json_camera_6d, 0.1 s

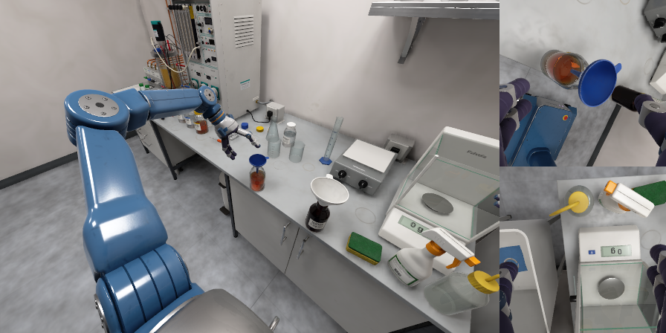R 570 100 339, 2 74 68, -73 -46 52, 126, tips 0 -75 146, 12 74 147, -12 74 147. L -23 -66 733, 57 67 47, 78 -28 -55, 105, tips 0 62 147, 12 -60 148, -12 -60 148. Camera 645, -1 -74 -67
{"right": {"position": [0.570, 0.100, 0.339], "rotation": [-0.688, 0.500, -0.525, -0.725, -0.455, 0.517], "gripper": 0.126, "thumb": [0.000, -0.075, 0.146], "index": [0.012, 0.074, 0.147], "middle": [-0.012, 0.074, 0.147]}, "left": {"position": [-0.023, -0.066, 0.733], "rotation": [0.238, -0.683, 0.690, 0.785, -0.283, -0.551], "gripper": 0.105, "thumb": [0.000, 0.062, 0.147], "index": [0.012, -0.060, 0.148], "middle": [-0.012, -0.060, 0.148]}}

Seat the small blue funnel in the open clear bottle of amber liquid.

{"right": {"position": [0.570, 0.100, 0.339], "rotation": [-0.688, 0.502, -0.524, -0.725, -0.455, 0.517], "gripper": 0.126, "thumb": [0.000, -0.075, 0.146], "index": [0.012, 0.074, 0.147], "middle": [-0.012, 0.074, 0.147]}, "left": {"position": [-0.033, -0.100, 0.750], "rotation": [0.198, -0.686, 0.700, 0.760, -0.343, -0.551], "gripper": 0.126, "thumb": [0.000, 0.073, 0.146], "index": [0.012, -0.074, 0.147], "middle": [-0.012, -0.074, 0.147]}}
